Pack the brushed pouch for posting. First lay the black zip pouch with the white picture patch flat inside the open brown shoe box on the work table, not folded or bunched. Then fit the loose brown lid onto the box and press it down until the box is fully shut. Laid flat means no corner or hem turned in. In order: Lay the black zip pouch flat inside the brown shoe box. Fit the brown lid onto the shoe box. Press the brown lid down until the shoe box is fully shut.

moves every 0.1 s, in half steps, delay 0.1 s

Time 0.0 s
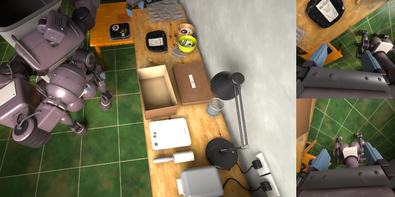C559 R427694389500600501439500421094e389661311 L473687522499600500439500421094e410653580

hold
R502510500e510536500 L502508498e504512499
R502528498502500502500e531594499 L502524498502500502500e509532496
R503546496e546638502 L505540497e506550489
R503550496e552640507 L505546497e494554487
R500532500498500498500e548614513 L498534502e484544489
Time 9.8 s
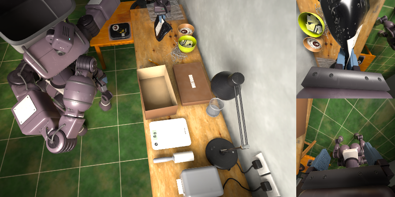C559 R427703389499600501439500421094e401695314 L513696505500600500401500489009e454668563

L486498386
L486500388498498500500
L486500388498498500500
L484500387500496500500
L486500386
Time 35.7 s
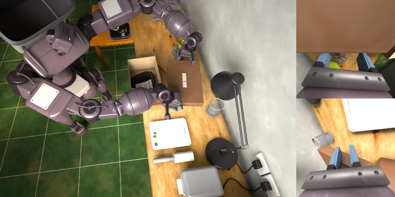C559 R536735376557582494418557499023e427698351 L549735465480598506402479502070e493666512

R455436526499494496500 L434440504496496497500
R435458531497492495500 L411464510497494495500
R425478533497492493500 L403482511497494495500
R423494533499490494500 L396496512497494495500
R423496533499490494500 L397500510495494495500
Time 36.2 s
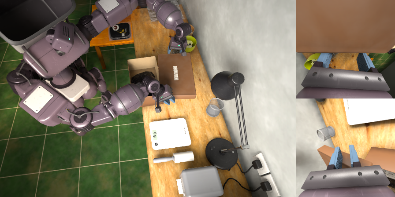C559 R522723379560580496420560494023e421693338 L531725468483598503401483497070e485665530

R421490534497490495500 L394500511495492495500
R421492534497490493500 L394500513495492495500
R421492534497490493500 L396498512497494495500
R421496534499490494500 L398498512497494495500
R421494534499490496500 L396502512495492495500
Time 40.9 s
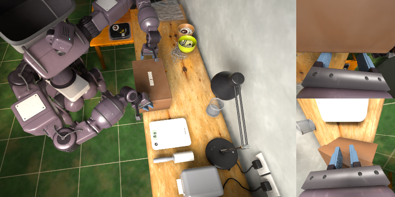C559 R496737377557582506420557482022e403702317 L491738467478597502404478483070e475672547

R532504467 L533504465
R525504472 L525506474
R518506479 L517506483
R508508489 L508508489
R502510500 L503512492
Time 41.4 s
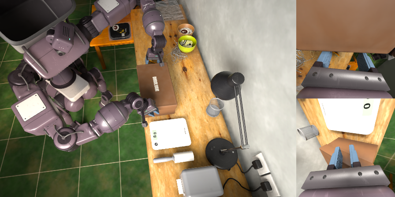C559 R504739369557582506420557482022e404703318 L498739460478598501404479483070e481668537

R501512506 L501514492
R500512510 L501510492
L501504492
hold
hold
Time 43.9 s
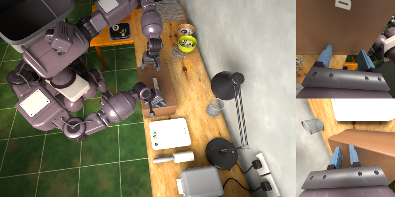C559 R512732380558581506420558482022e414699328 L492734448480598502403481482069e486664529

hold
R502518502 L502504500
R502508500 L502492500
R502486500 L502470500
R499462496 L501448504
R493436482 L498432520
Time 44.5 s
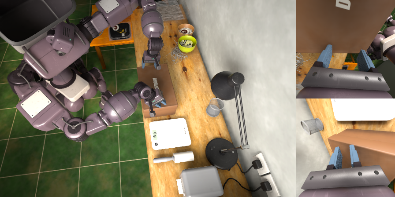C559 R513729380556582506419557482024e414698328 L493729448479598501404479482070e485665531

R486426467 L495428538
R480432454 L492430553
R477440447 L492438557
R480452454 L493452550
R487468471 L496470534
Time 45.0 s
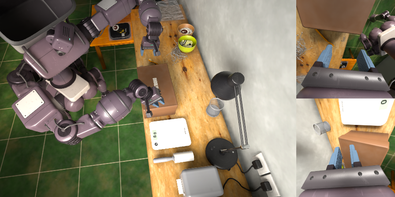C559 R508712369557582506420557482024e409689320 L491712460479598500404479482070e478671543

R494490487 L499488516
hold
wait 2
R500502500
L500502500
R500504498
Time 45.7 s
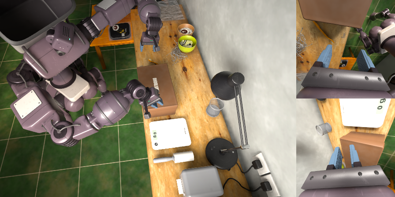C559 R507710368557582507420557482024e408688319 L491710462478598501404479482070e477672545

hold
hold
hold
hold
hold
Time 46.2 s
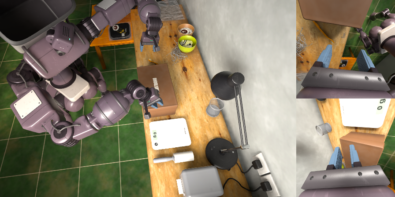C559 R507711367557582507420557482024e408688319 L491710462478598501404479482070e477672545

hold
hold
hold
hold
hold
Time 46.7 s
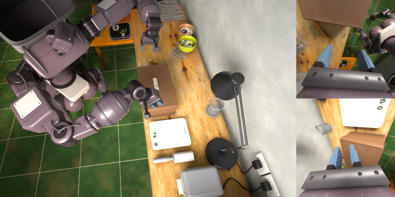C559 R507711367557582507420557482024e408688319 L491710462478598501404479482070e477672545

done
